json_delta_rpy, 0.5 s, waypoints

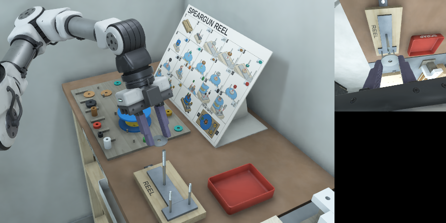R 537 -172 1022, 2 -44 -90, 100 -3 3, 34. Base. Camera 191 -638 1503, 51 64 -58, 78 -62 0

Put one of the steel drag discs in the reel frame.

{"arm": {"position": {"x": -1.6, "y": -19.8, "z": -16.6}, "rotation": {"roll": 0.3, "pitch": -0.8, "yaw": 0.0}, "grip": 0.00}, "base": {"forward": 0.1, "left": 0.0, "turn_left": 0.0}}
